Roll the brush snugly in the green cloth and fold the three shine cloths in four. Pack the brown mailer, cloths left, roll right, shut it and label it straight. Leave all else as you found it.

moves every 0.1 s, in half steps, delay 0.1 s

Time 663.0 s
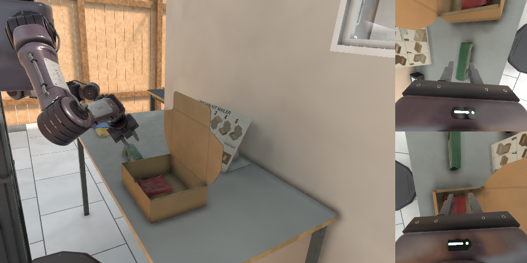C519 R435614529523580555572448546036e420552415 L413614565552584513428552454035e294573576

B493564500
B493566500
B492567501
B492567501
B492568501
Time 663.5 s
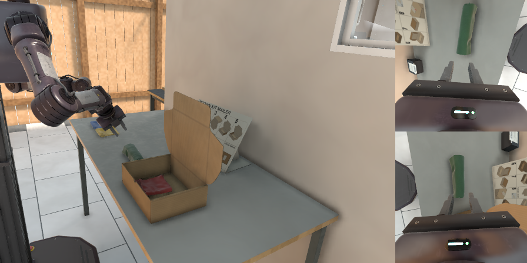C519 R415614559523580555572448546036e399552445 L392614595552584513428552454035e274573606

B492568500
B492567500
B493565500
B493564501
B493562501
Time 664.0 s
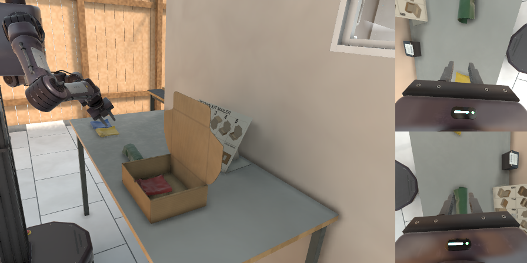C519 R393614590523580555572448546036e378552476 L371614626552584513428552454035e253573637

B493559500
B494555500
B494552500
B495548500
B495544500
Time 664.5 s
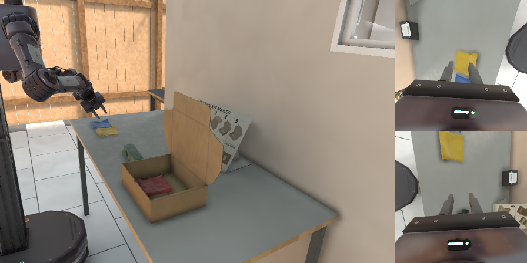C519 R376614616523580555572448546036e361552501 L353614652552584513428552454035e235573662

B496539501
B496534501
B497529500
B497524500
B498518500
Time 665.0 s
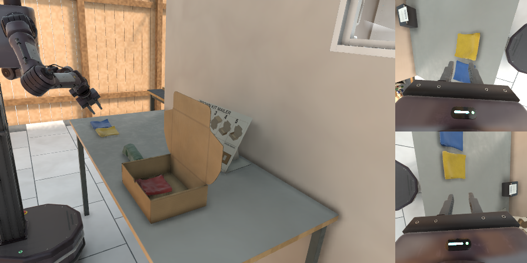C519 R364614632523580555572448546036e351552516 L342614668552584513428552454035e225573676

B498513500
B499507500
hold
hold
R504506502500506504500 L499502502
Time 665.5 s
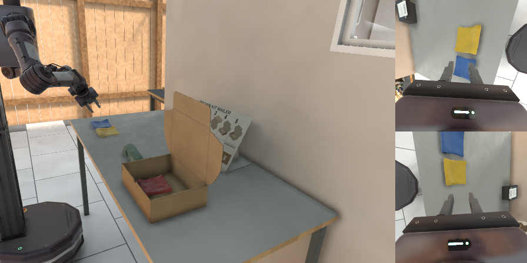C519 R362614636523580555572448546036e349552519 L339614672552584513428552454035e223573679

R505514507497514510500 L497504510
R504516514496516512500 L494506515
R503516515494518511503 L493506517
R506518514493520512500 L493506517
R507518513495520513504 L493508517
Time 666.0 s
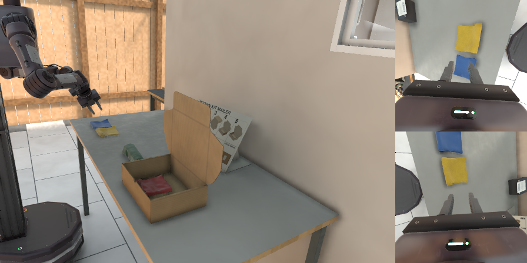C519 R364618639522584549582456537036e349559526 L339616675552584513428552454035e220572674

R506520514495520513500 L495508518
R506520514494522515500 L496506516
R505520516494524515500 L495508518
R504522518496524516500 L494510520
R504522518495526518500 L495508518
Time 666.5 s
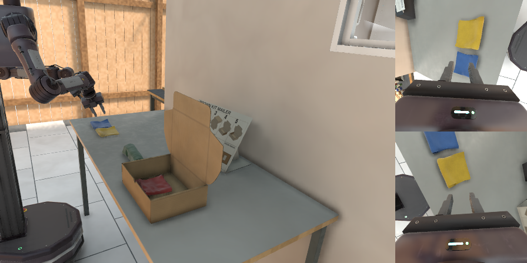C519 R366624643520589541593470520040e346567537 L338618680552584513428552454035e219572667

R504522518492526519503 L495508518
R503522520492526519500 L497510519
R503522520493528517505 L497510519
R503522520493528517500 L498508517
R501520519495526518500 L498508517
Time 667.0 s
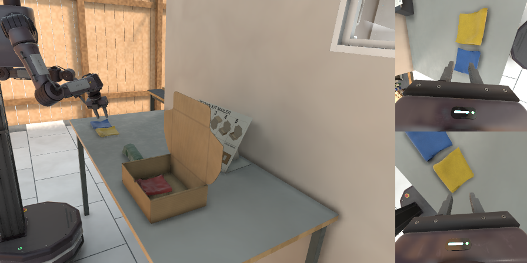C519 R367631649513594531599488496045e343574553 L337621686552584513428552454035e219573662

R499512511496516512500 L499504511e503502520
Le495496556
Le494490574
Le498488576
Le502486576
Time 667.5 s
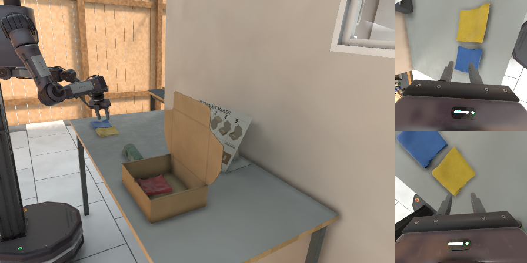C519 R367633651509596527599495487045e341575557 L337622688552584514428552454035e218571676

Le507482576
Le510480574
Le514478571
R500500500499502502500 L498500499e516478563
R501508507498514508500 L499504506e511486535
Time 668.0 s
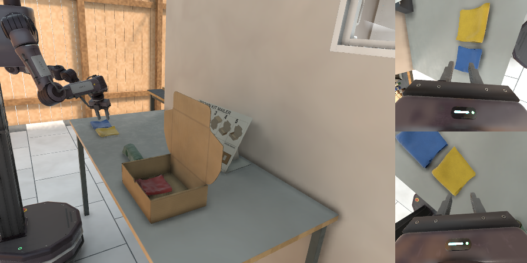C519 R367633651509596527599495487045e341575558 L337622688552584514428552454035e220565697

R500516516495524513500 L499508511e505500507
R498518521493530512500 L500510513494502503500e508512489
R498518524491534509500 L500510513490504506500e514520478
R499516527490534506500 L501508514492504507500
R499512527490534506500 L501508514491504509500
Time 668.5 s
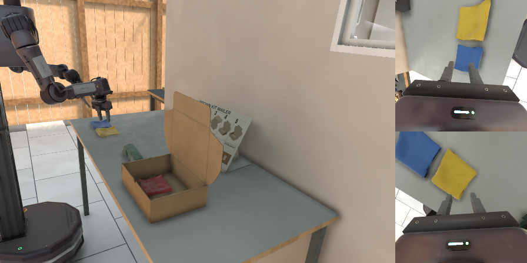C519 R368638657505598519593502462045e339577570 L337625692550586509426548453035e223567695

R499510527493532505500 L501506514489504508500
R497512528493532505500 L501508512490502506500
R494512524491532504500 L502508510492502507500
R495512522493530505500 L502506510492504507500
R497512519493528505500 L501506507492504507500
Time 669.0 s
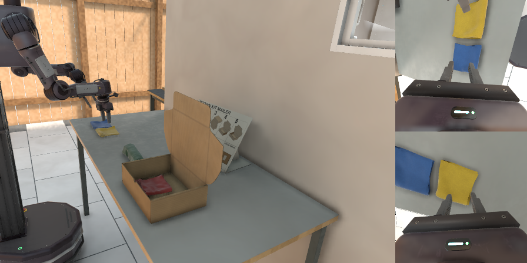C519 R367642664504599509576503435045e336576582 L338627696544590499422538451035e230571694

R497514514493528505500 L502508505492502507500e532512499
R497516510493528505500 L501510503492502507500e530512498
R497518505494526503500 L498510499492504507500
R497522501496522503500 L498510499
R498528499496516503500 L499512497496502503500
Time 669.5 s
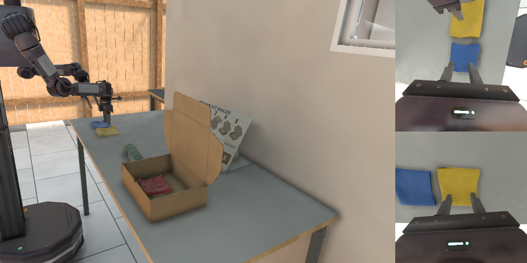C519 R366647668501600501557501418045e336574589 L338630697538592491418529451035e236573694

R498536499 L497514496
R498540499500502500500 L498512499
R500540496
R500534496 L499500497
R499520497
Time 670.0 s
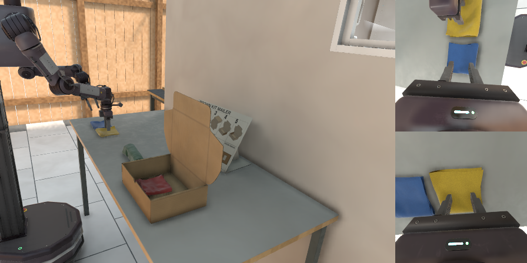C519 R366658668500600500552500415045e338572592 L338633698537592489418528451035e237573694

hold
hold
hold
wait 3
R497498496 L500498496
hold
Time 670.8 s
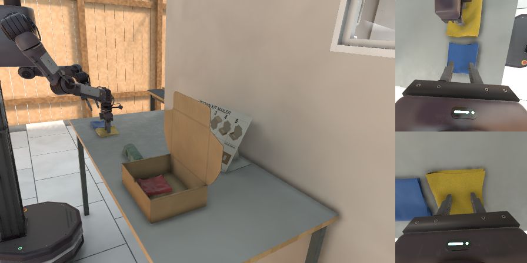C519 R366659668500600500552500415045e338572592 L338633697537592489418528451035e237573694

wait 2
R499500497
R499502497
R499502497
hold
R499500497
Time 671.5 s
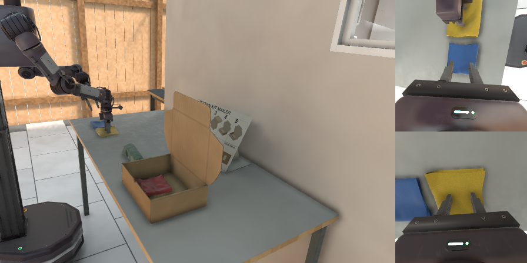C519 R366660668500600500552500415045e338572592 L338633697537592489418528451035e237573694

R499502497
hold
R498500499
R499502497
R499502497
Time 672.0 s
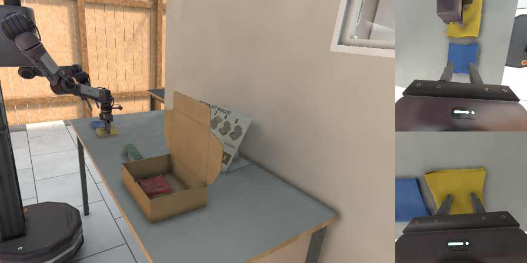C519 R366661668500600500552500415045e338571592 L338633697537592489418528451035e237573694

R495502493500496500500
R487502486500490500500
R481502481500484500500
R477504476502480501500
R476504473502478501500
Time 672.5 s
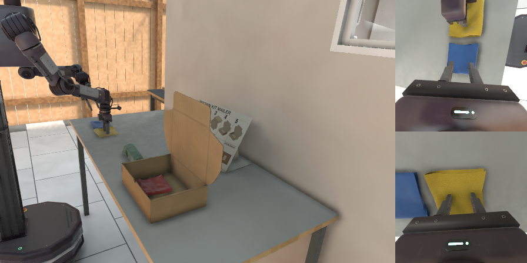C519 R363661666500600500560500420045e337573588 L338633697537592489418528451035e237573694

R474504472500478500500
R474506472499476502500
R475506475499474502500
R478504477499474502500
R479504480500472500500
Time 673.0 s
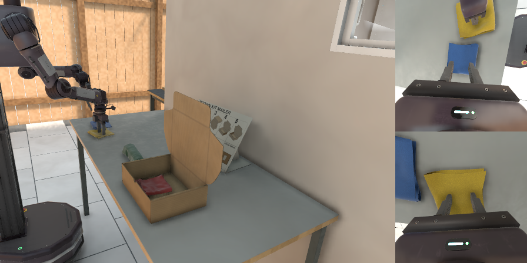C519 R358661661500600500574500433045e337575583 L338633697537592489418528451035e237573694

R483504482500472500500
R483504484499470502500
R485504485499470502500
R487504486499468502500
R487504486499468502500
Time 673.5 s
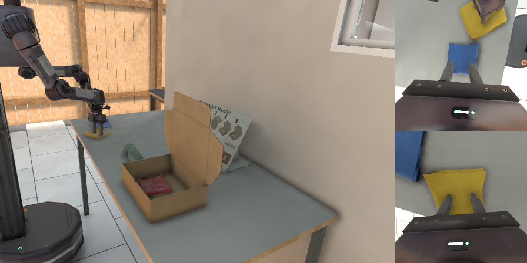C519 R354661658501600500591500458045e338575579 L338633697537592489418528451035e237574694

R489504487500468500500
R489504487500468500500
R489506487499468502500
R488504489499468502500
R488504489499468502500
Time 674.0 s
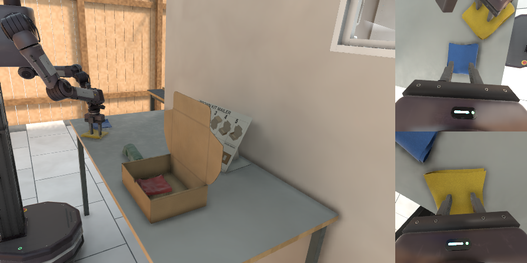C519 R351661656501600500599499486045e341575578 L338633697537592489418528451035e237573694

R491504488499468502500
R489504487499468502500
R486502488500470500500
R486504488500470500500
R487504486499470502500
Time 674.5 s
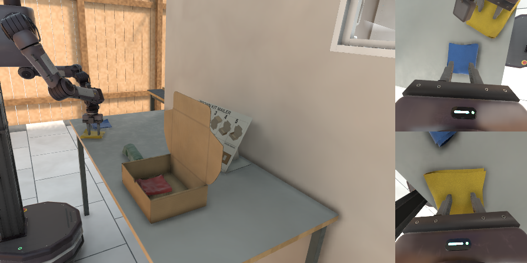C519 R349661654501600500599499515045e344574577 L338633697537592489418528451035e237574694

R485504485499472502500
R483504484499474502500
R480504482499476502500
R478504481500476500500
R476504481500478500500
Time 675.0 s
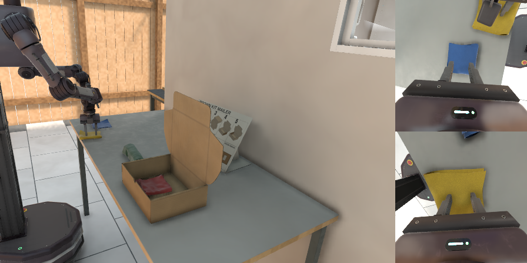C519 R345661651501600500592499539045e345573575 L338633697537592489418528451035e237573694

R476504481499480502500
R478504481499480502500
R483504486499484502500
hold
R495504493
